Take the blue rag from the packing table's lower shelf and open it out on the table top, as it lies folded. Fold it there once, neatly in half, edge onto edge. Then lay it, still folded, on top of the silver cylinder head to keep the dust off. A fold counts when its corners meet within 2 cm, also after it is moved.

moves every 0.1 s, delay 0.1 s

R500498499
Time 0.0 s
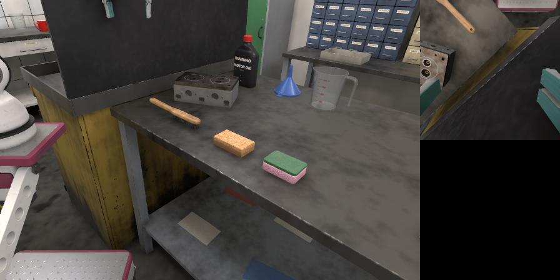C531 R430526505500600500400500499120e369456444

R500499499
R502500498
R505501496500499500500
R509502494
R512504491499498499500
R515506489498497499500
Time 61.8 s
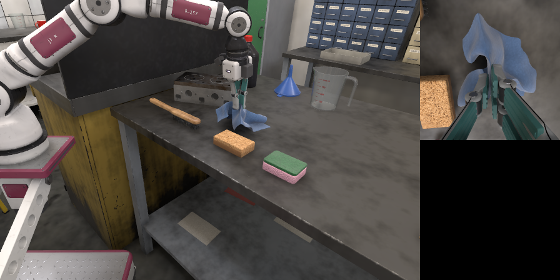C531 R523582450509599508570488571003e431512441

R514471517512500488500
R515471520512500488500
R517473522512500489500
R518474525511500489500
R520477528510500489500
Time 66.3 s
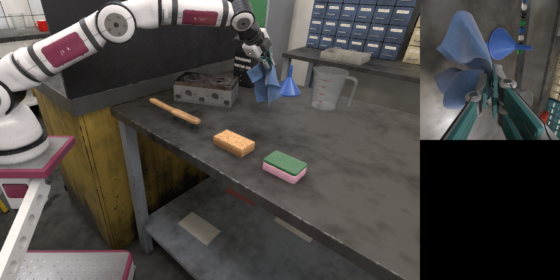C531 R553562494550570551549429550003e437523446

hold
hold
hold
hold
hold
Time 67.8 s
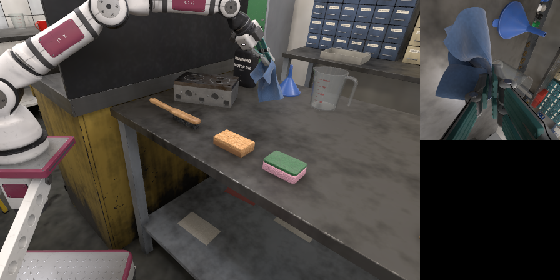C531 R553558494564574520548441565003e429515459

R498494500489505496500
R498494499490505496500
R498495499492504497500
R499496499494502498500
R499497499
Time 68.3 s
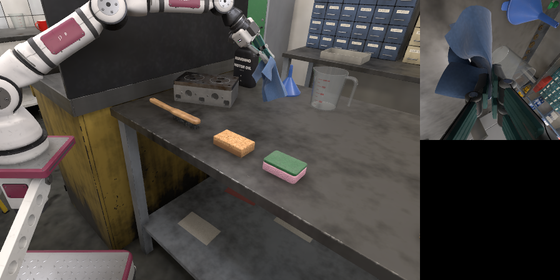C531 R552557495570572501550450570003e425517469

hold
hold
hold
hold
hold
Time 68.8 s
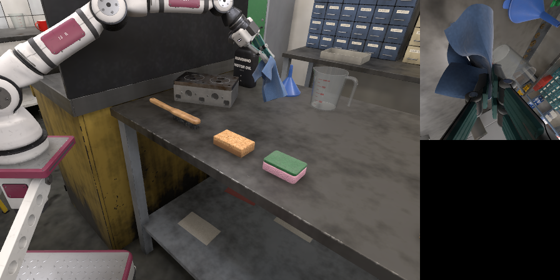C531 R552556495570571500550451571003e425517470

R499498499
hold
hold
hold
hold
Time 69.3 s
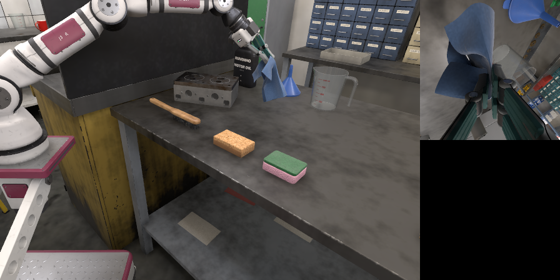C531 R552557495570571500550451571003e425517470

hold
hold
hold
hold
hold
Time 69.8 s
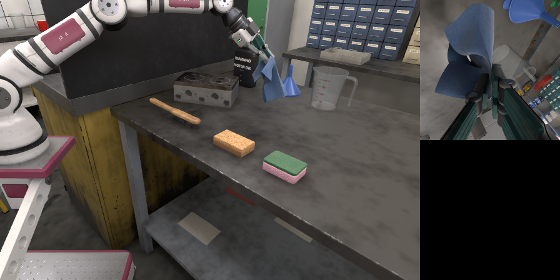C531 R552557495570571500550451571003e425517470

hold
hold
hold
R498498497502500501500
R497499496504499503500
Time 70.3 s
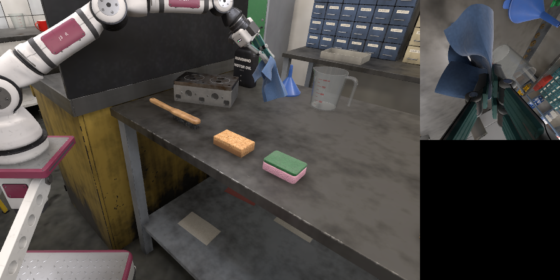C531 R552557495570571500550451571003e425517470

R495499494506497505500
R494500494508496506500
R494499492509496507500
R494499493509497507500
R494499493509497507500
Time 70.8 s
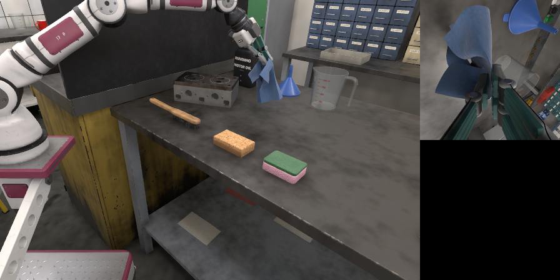C531 R550558492562578514552447567003e427515462

R493500493509496507500
R494499493509496506500
R495499494508497505500
R496499495506498504500
R496499496504498503500
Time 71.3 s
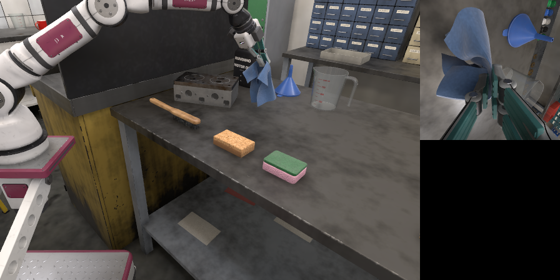C531 R547559489551581529554443562003e430514453

R497498498502499502500
hold
hold
hold
hold
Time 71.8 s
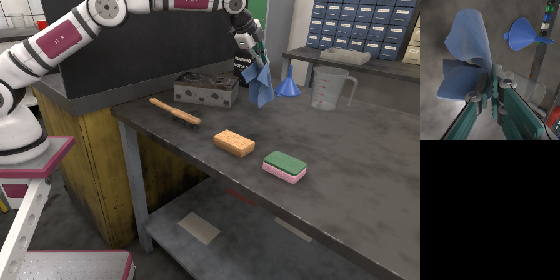C531 R547559488549581532555443561003e431515451

hold
hold
hold
hold
hold
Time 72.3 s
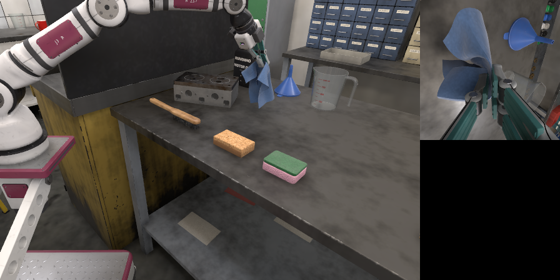C531 R547559488549581532555443561003e431515451

hold
hold
hold
hold
R498497497497496499500
R497496495494492497500
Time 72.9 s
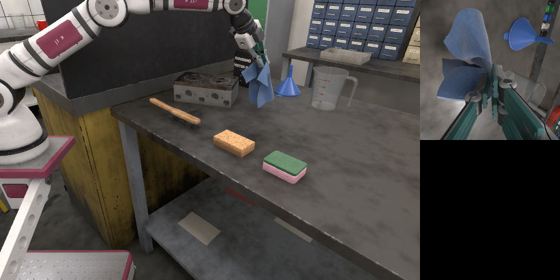C531 R547559488549581531554443562003e431515451

R495495494492489496500
R494493493491487495500
R494493492490485494500
R494494492490485495500
R494494492490486495500
